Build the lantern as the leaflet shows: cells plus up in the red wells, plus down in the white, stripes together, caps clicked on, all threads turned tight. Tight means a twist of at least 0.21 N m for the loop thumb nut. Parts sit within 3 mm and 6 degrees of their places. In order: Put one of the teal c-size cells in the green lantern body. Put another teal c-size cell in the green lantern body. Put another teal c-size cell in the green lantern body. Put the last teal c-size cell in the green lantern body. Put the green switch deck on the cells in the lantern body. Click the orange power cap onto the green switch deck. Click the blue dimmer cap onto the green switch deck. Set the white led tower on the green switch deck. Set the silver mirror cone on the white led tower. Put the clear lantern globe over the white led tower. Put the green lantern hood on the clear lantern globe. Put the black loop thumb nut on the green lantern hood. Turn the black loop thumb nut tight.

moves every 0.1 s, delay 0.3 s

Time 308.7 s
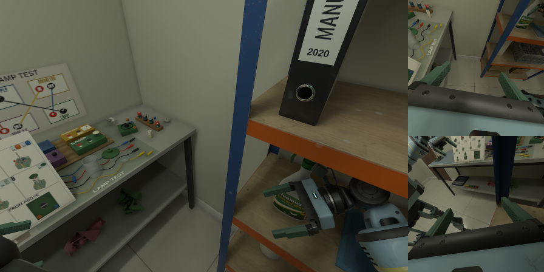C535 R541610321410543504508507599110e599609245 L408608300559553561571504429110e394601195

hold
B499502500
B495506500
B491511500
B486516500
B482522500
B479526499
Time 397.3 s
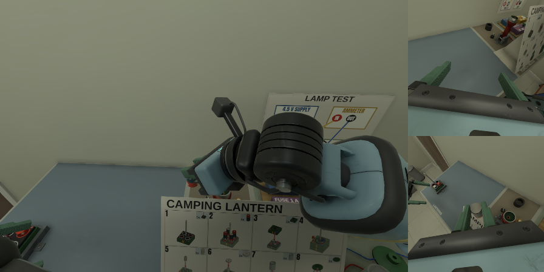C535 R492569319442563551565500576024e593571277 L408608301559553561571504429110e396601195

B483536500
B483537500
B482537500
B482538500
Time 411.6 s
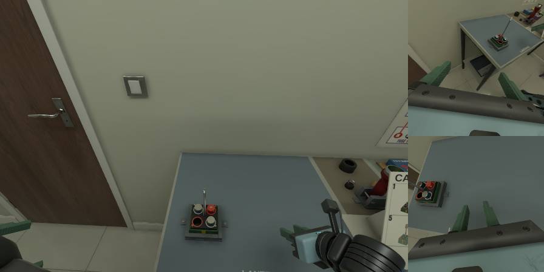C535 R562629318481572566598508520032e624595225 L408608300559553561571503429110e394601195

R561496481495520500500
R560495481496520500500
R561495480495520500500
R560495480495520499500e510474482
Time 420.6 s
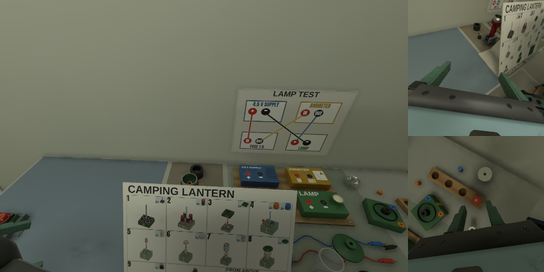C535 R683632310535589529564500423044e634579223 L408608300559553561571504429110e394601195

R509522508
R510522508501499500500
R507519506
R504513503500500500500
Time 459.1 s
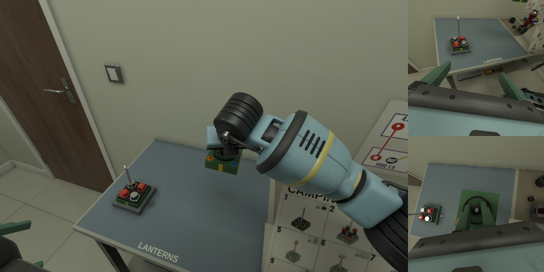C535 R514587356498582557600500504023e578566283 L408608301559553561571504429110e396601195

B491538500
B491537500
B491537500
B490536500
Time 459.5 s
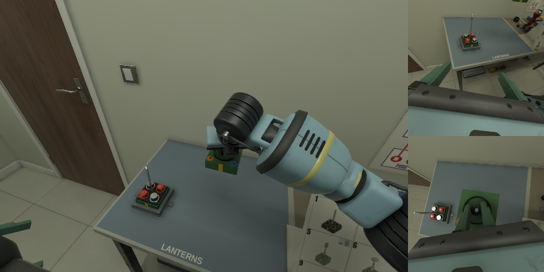C535 R514587356498582557600500504023e578566283 L408608301559553561571504429110e396601195

B491535500
B491534501
B491534501
R500500500 B492533500
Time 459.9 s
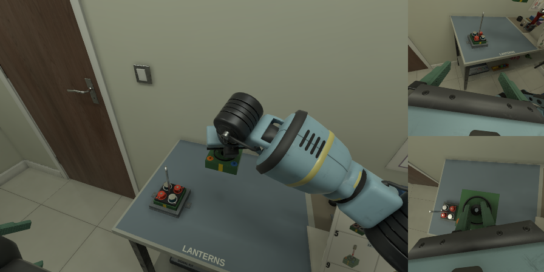C535 R514587356498582557600500504023e578566283 L408608300559553561571503429110e396601195

B492531500
B492530500
B493529500
B493528500
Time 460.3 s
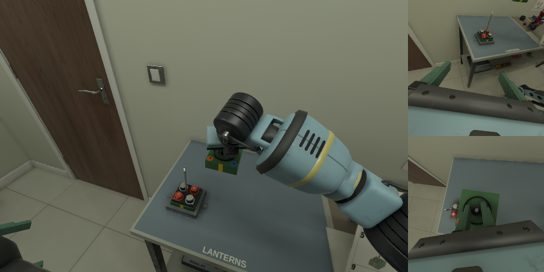C535 R514587356498582557600500504023e578566283 L408608301559553561571503429110e396601195

B493527500
B494525500
B494524501
B494523501
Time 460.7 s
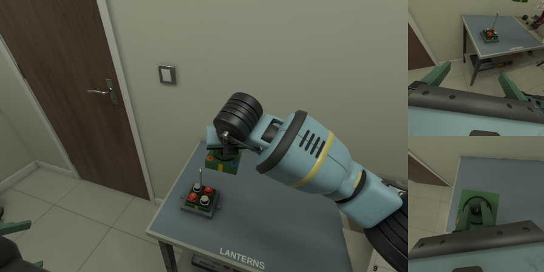C535 R514587356498582557600500504023e578566283 L408608300559553561571503429110e396601195

B495521500
B495519500
B495518500
B496517500
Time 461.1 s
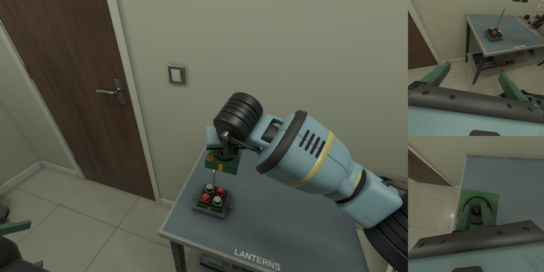C535 R514587356498582557600500504023e577566283 L408608300559553561571504429110e395601195

B496515500
B497513500
B497512500
B497510500
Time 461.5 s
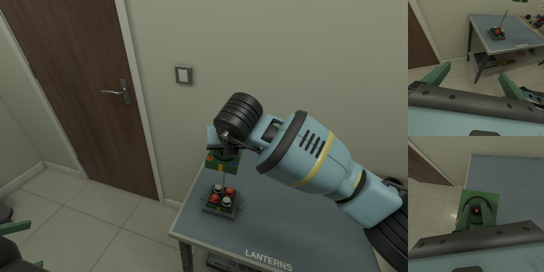C535 R514587356498582557600500504023e577566283 L408608301559553561571504429110e395601195

B498509500
B498507500
B499505500
B499503500
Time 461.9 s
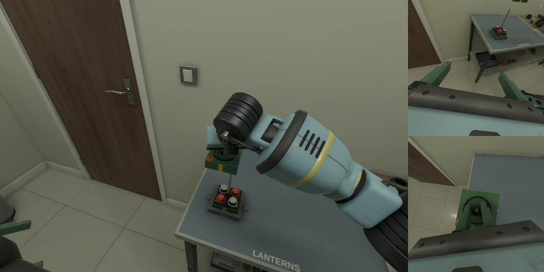C535 R514587356498582557600500504023e577566283 L408608301559553561571503429110e395601195

hold
hold
hold
hold
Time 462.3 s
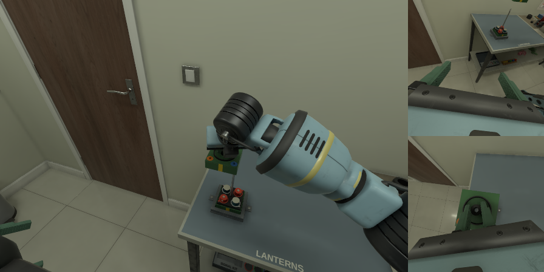C535 R514587356498582557600500504023e576566283 L408608300559553561571503429110e394601195

hold
R491505500
R482512500
R473518500
R470519501500499500500
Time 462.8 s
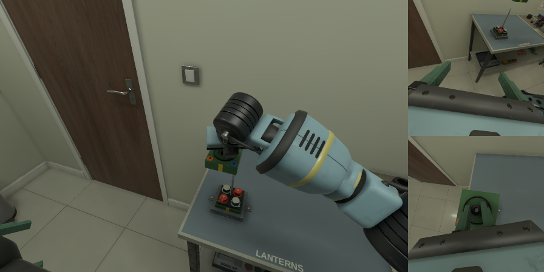C535 R514587356498582557600500504023e576566283 L408608300559553561571504429110e394601195

R475516500
R483511500
R491505500
hold
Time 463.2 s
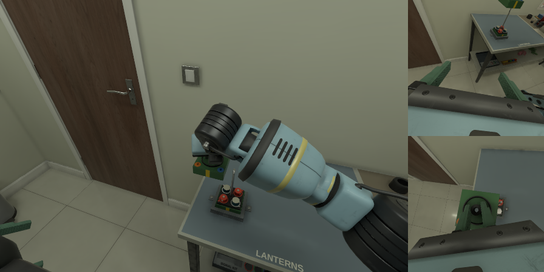C535 R504594356498582557600500504023e568568284 L408608300559553561571504429110e394601195

hold
R513500502
R527500504
R541501506
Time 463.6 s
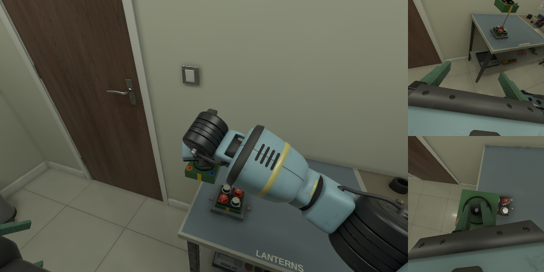C535 R499597357498582557600500504023e564569284 L408608301559553561571504429110e394601195

R548501507
R543503507
R530506505500501500500
R515513502
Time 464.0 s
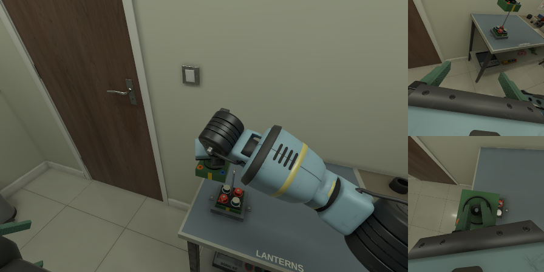C535 R510598358498582557600500505023e572570283 L408608301559553561571503429110e394601195

R505519501
R500519500
R500513500
R500509500
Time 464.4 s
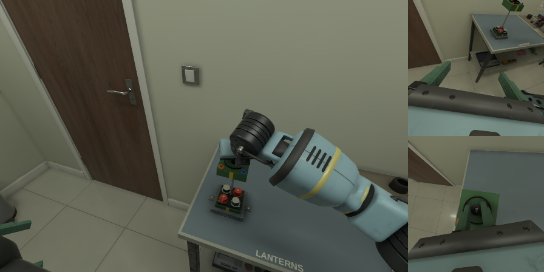C535 R523601361498582557600500504023e582572280 L408608301559553561571504429110e394601195

R500507500
R500504500
hold
hold
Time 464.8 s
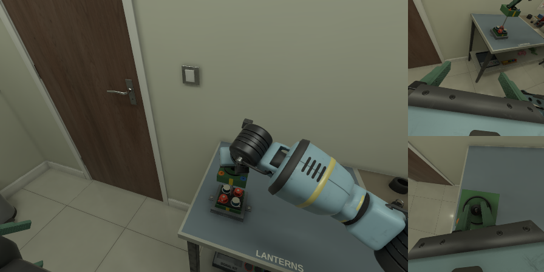C535 R524607361498582557600500504023e582575279 L408608301559553561571504429110e394601195

R500513500
R500526500
R500536499
R500538500
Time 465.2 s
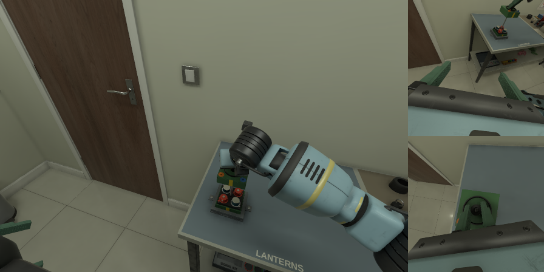C535 R524608361498582557600500504023e582576279 L408608301559553561571504429110e394601195

R500540500
R500536500
R500527499
R500517499
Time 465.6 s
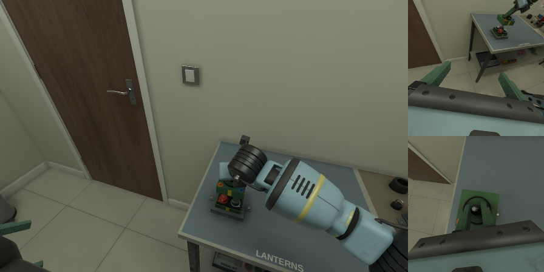C535 R524623361498582557600500504023e581582276 L408608300559553561571504429110e394601195

R499512500
R499510500
R500506500
hold
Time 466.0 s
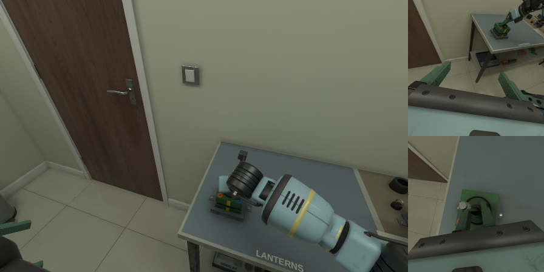C535 R524635361498582557600500503023e579588274 L408608301559553561571504429110e394601195

hold
R501501500500500499511
hold
R500500500
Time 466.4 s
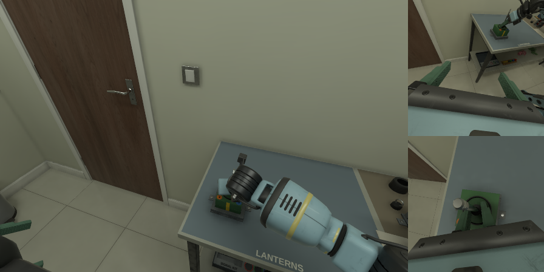C535 R523637361497582557600501504023e579589274 L408608301559553561571504429110e394601195

hold
hold
hold
hold
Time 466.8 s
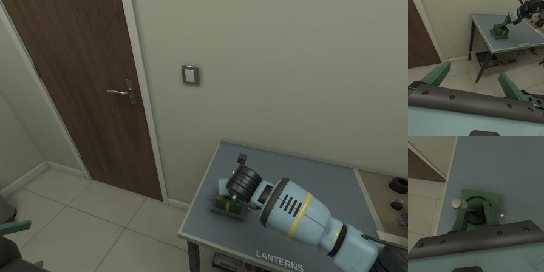C535 R523637361498582557600500504034e579589274 L408608300559553561571503429110e394601195

hold
R501497488
R502492476
R510485469500502500500
R519478469500504500500
R530470476501507500500
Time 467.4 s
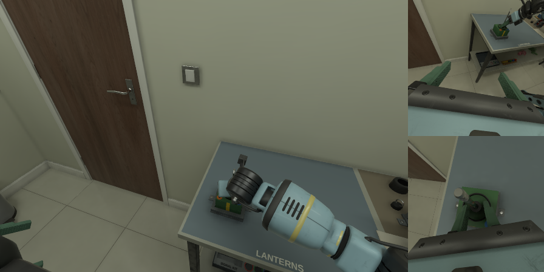C535 R524636357498582557600500504034e580589273 L408608300559553561571503429110e394601195

R538465483501509500500
R542463489501510500500
R541463494500511500500
R539462502500511500500
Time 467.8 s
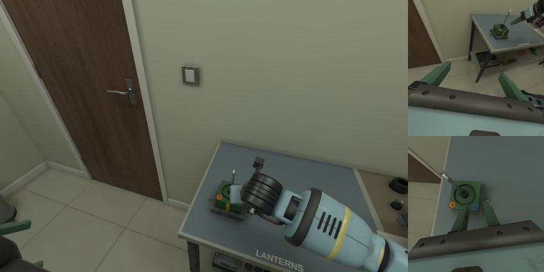C535 R533625345502581559600500496034e593589268 L408608301559553561571504429110e394601195

R538462509501511499500
R536463517501511499500
R533463524501510500500
R530464528501510500500
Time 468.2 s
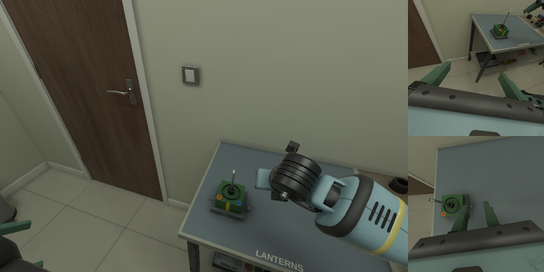C535 R551609344511580559598500481034e603583265 L408608301559553561571504429110e394601195

R527468527501509500500
R520475520501507500500
R513483513500504499500
R506492507500502499500
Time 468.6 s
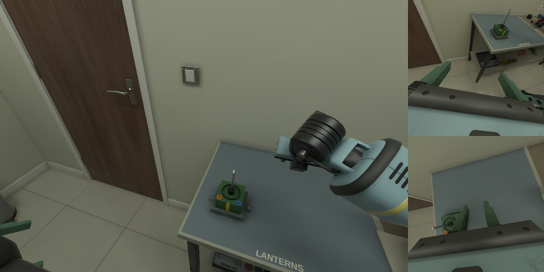C535 R565593355521579557594500466034e605573268 L408608301559553561571504429110e394601195

hold
hold
hold
hold
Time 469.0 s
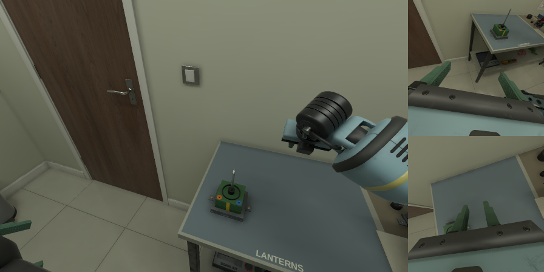C535 R570587360524579556592500460034e603567272 L408608301559553561571504429110e394601195

B501498500
B501496500
R501500500 B502494500
B503491500
B503489500
B503488500
